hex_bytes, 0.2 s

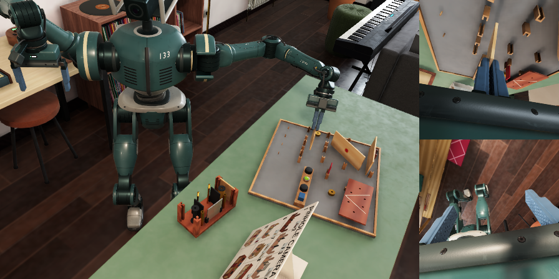R -430 582 867, 0 100 0, -100 0 -10, 110. L 477 850 1092, -13 87 -48, 96 -1 -28, 3. Base. Camera 976, 5 65 76, 100 -7 0

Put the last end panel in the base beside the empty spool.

80080080080080080000062D6B48A8772805714FFF800800800
